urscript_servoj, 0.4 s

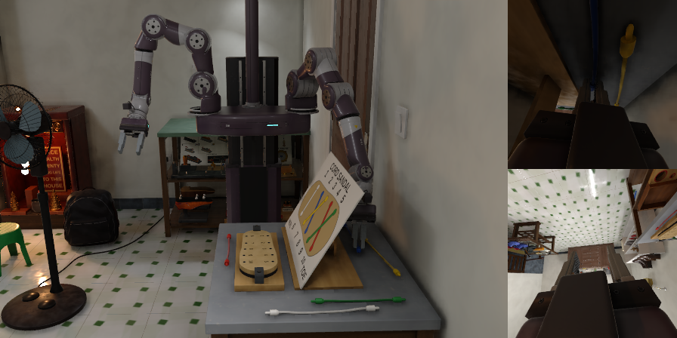R joints 89 4 55 113 90 42 5, 214 -448 1050, 67 -9 -73, 4 100 -9, 54. L joints 21 57 63 34 -93 -15 -116, 550 312 823, 49 -10 -87, 20 98 0, 12. Torso joints 844. Base. Camera 1827 -19 1433, -96 1 -27, 1 100 -1
servoj([1.5614, 0.0720, 0.9600, 1.9662, 1.5639, 0.7400, 0.0822]) # right
rq_move(109) # right
servoj([0.3631, 0.9970, 1.0927, 0.5856, -1.6233, -0.2675, -2.0181]) # left
rq_move(223) # left
set_torso([0.844])
set_base([0.000, 0.000, 0.0000])

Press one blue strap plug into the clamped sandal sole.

servoj([1.5213, 0.0354, 1.0294, 1.9229, 1.5437, 0.7460, -0.1276]) # right
rq_move(163) # right
servoj([0.4132, 0.7110, 1.3721, 0.6231, -1.5613, -0.2896, -2.1297]) # left
rq_move(254) # left
set_base([0.000, 0.000, -0.0003])
